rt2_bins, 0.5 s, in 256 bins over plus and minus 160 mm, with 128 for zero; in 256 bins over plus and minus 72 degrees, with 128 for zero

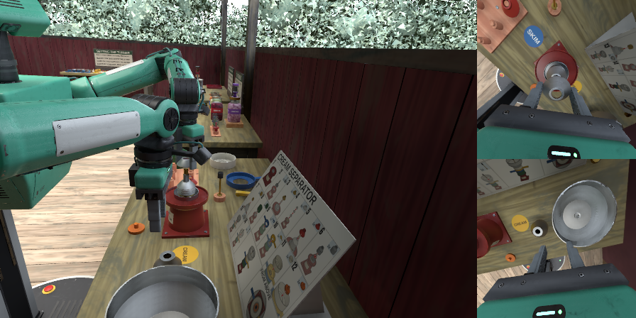R 456 -294 210, 0 -1 -100, -7 -100 1, 41. L 500 2 211, 0 0 -100, 66 -75 0, 55. Base. Camera 533 -791 537, 15 92 -37, 99 -13 6

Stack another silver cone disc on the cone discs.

0 128 128 128 128 128 128 160 128 128 112 128 128 128 135 128 128 128
